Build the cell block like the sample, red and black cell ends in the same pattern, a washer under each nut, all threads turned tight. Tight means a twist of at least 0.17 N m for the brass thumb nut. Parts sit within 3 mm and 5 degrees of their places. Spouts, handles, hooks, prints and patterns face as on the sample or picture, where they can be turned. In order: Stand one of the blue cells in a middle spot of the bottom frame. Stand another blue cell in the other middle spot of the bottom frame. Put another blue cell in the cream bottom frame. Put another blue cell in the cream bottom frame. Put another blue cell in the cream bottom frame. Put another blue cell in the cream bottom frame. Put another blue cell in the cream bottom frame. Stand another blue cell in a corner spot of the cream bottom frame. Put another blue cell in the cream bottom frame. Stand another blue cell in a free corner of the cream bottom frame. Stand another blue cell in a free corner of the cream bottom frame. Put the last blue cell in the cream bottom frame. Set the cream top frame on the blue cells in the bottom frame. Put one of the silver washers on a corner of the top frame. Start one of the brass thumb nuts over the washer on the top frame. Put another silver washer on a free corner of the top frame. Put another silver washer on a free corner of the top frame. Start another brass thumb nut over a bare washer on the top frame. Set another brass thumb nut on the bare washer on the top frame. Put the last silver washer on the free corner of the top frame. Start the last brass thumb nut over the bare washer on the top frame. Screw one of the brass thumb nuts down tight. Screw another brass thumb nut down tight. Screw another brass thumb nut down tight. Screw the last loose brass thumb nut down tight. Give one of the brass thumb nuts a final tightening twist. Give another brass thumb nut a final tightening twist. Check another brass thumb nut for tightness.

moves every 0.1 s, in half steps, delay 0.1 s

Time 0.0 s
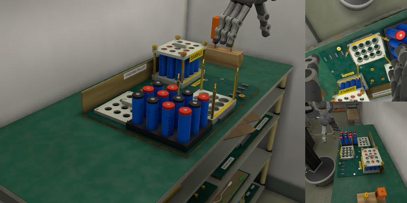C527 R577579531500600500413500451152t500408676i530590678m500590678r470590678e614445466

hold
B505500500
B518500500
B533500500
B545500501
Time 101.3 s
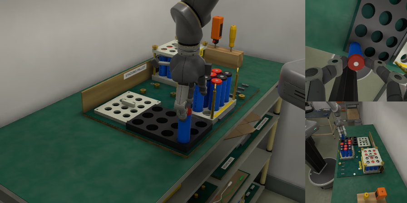C527 R526621477502600503532496595031t500472675i530620661m500525677r470614666e569476429

R502472501i500492506r500497502
R503454502500496500500i500492505r500497502
R504440505500490500500i500492505r500494504e541470501
R508426514500480500500i500492505e554462511
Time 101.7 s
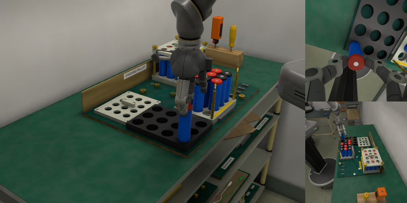C527 R527613478501600504530496595030t500472675i530610668m500525677r470610669e575471429

R513416524500468500500i500492505r500497502e565454527
R524414538498452499500i500492504r500498501e572450547
R530420548498436499500i500491504e574454563
R532434556501428498500i500493504
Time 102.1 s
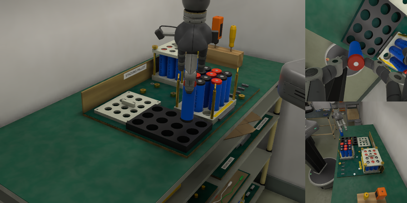C527 R530598482500600503507497600030t500472675i530602673m500525677r470605672e587463435

R534446560501422498500r500498501
R536454561501420498500
R534460560501422498500
R534462560501422498500i500499500r500498501
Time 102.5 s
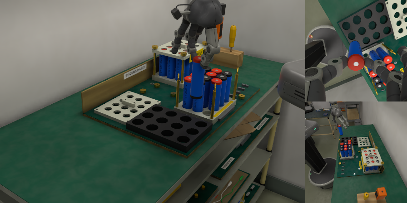C527 R538584497498600503444496583030t500472675i530595676m500525677r470603673e605454452

R532464559500422500500
R533470557500424500500
R533476554501426498500r500498501
R529486552501430498500
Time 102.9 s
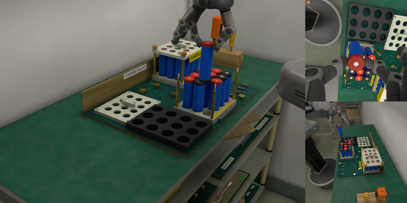C527 R545577510496600501408496538030t500472675i530594676m500525677r470601674e612453458

R526500550501432498500
R524518542501446498500
R518534529500462500500e454510498
R510538515500478500500
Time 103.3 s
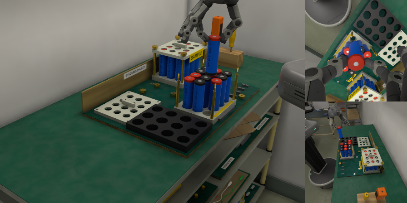C527 R551579520497600500400497494030t500472675i530594676m500525677r470600674e606454459

R501528505
R502514501503498499500
hold
hold
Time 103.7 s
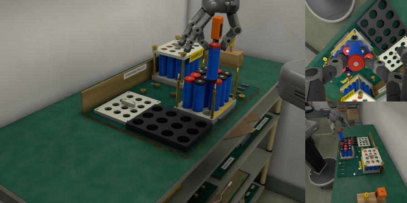C527 R552585521497600500401497487030t500472675i530594676m500525677r470600674e602456458

hold
R498508499499504502500
R498522499499506502500
R500542500500504500500
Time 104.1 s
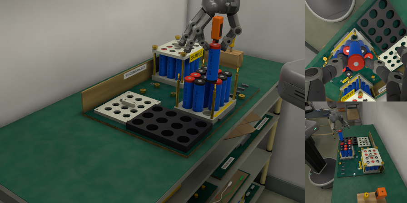C527 R552586521496600500401496489030t500472675i530594676m500525677r470600674e599456459

R500562500
R500582500
R500592500
R500586500e432536525
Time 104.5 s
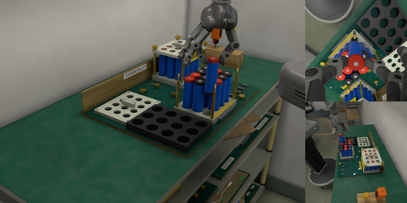C527 R551602521497600500401497490030t500472675i530594676m500525677r470600674e585462462

R503570499e446532524
R502548497
R502532497
R502522497
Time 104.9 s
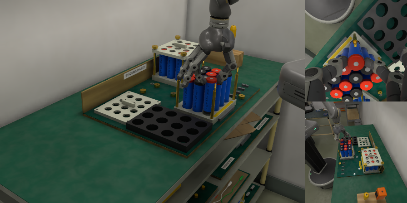C527 R551616520497600500401497490030t500472675i530594676m500525677r470600674e576468467

R502520497
hold
R500502500
hold
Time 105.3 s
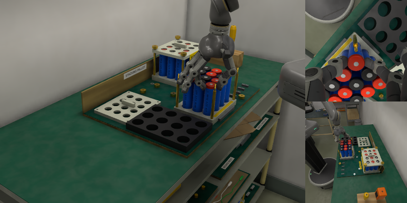C527 R552619520496600500401496490030t500472675i530594676m500526677r470600674e574469468

hold
Rt500514496m500478493
R501500498t500501500m500499500
R501498498t500498500m500501500
Rt500498500m500502500
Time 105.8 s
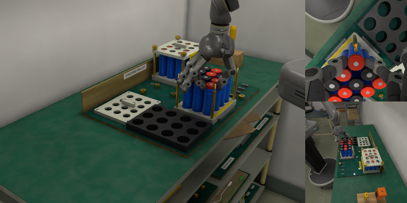C527 R552619520496600500401496490035t500470675i530594676m500528678r470600674e575468468

hold
hold
R499484502500498500500
R498466508500492500500
R493446524500476500500t500500499
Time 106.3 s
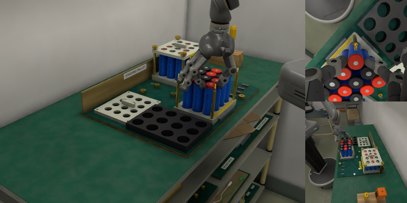C527 R551616521496600500401496487036t500469675i530594676m500529678r470600674e577467467

R489434542500458500500i500504498m500501500r500503498
R484432558500440500500t500499500i500516492r500514492e527488516
R481436568500428500500i500520489m500502500r500515490e518496525
R481446568501428498500t500498501i500519488r500514490
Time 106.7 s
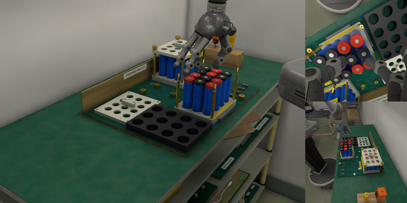C527 R549603530496600499412496453037t500469675i530603672m500529678r470608670e583464468

R482456561501436498500i500514490
R487472546500452500500i500511491r500507494
R492488530500470500500i500508494
R496498514500486500500r500507494
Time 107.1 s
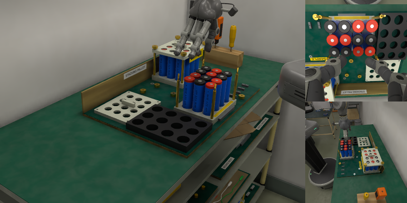C527 R545595542497600497439496421039t500468675i530621660m500530678r470612667e585464475

hold
Ri500501499
hold
R498498499r500506495
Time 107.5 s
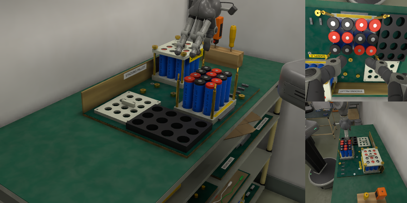C527 R545595543498600497442496418040t500468675i530624657m500530678r470613667e584465476

R491494499500504500500
R482492499500508500500
R467516497500514500500
R454544496500520500500r500506495
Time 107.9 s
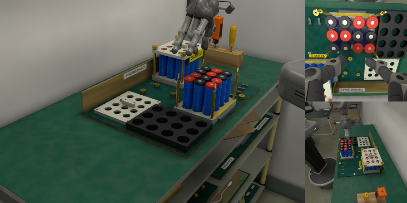C527 R541595542497600497437496422040t500468675i530624657m500530678r470614666e582466476

R446566496500522500500e436542506
R448574494500522500500r500506495e433546507
R457574493502520501500
R467568497502514501500
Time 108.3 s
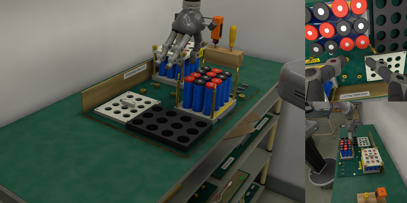C527 R531608542498600497426497432040t500468675i530624657m500530678r470615665e571474478

R482552499502508501500r500505496
R494532499
R502514497r500505496
R507502497499500502500r500505496
